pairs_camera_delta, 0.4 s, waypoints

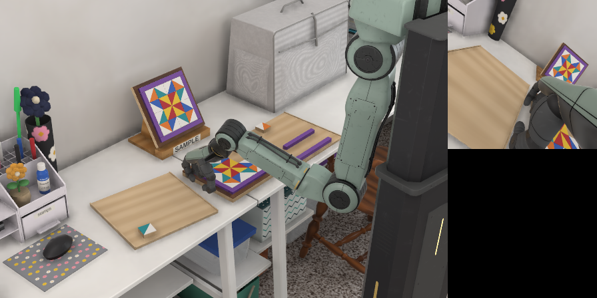R -73 112 2153, 0 85 53, -63 -41 66, 26, tips 22 25 128, 22 87 130, 8 53 89, -14 49 79. Base. Camera 1283, 1 -85 -53

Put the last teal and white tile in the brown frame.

position x=-96 y=+61 z=-91 rotation rx=-0.1 ry=+3.8 rz=+2.6 grip=+1 thumb thumb_x=+0 thumb_y=+0 thumb_z=+0 index index_x=+0 index_y=+0 index_z=+0 middle middle_x=+0 middle_y=+0 middle_z=+0 ring ring_x=+0 ring_y=+0 ring_z=-1 | base forward=+0 left=+0 turn_left=+0.0
